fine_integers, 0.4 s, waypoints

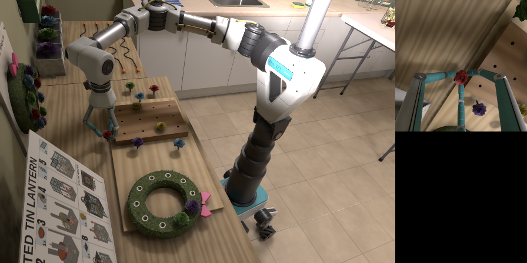R 635 -199 52, 0 0 -100, -98 17 0, 33, tips 0 -21 198, 20 12 199, -20 12 199. Camera 790 522 772, -45 -57 -68, -85 50 14
63541,-19863,5216,20188,-24036,-4,3270,0,-2137,19812,2037,1162,19863,-2017,1194,19858

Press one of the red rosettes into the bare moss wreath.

62914,-11786,9713,20627,-23690,-39,1812,0,-1132,19541,455,322,19337,-468,357,19343
